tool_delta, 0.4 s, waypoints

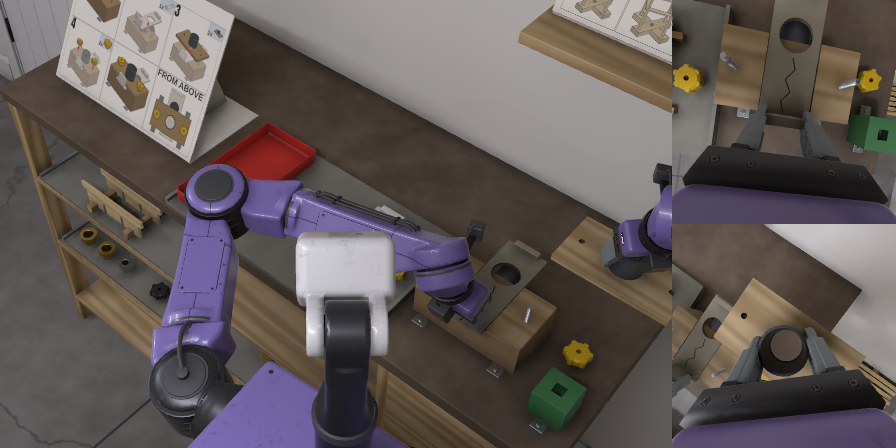R 457 1034 905, -3 89 46, 100 0 8, 58. L 208 1110 856, 28 90 32, 75 0 -66, 47. Base. Camera 1199, 1 73 68, 100 -1 0

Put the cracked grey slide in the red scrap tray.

R500500499500500500490 L510500478500500500490 B500500500
